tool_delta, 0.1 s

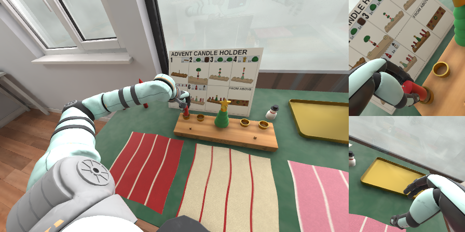R 527 344 121, -27 94 21, 61 0 79, 49, tips 13 8 105, 18 70 105, 3 70 105. L -11 415 439, 2 100 1, -54 2 -84, 20, tips 12 -20 104, 18 -52 106, 3 -52 105. Base. Head 40 36. Camera 511, -11 72 69, 99 15 0

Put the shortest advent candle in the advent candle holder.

R500500500500500500501t500500500i500500500m500499500 L500500504500500500485t501489498i499509497m500503499 B500500500
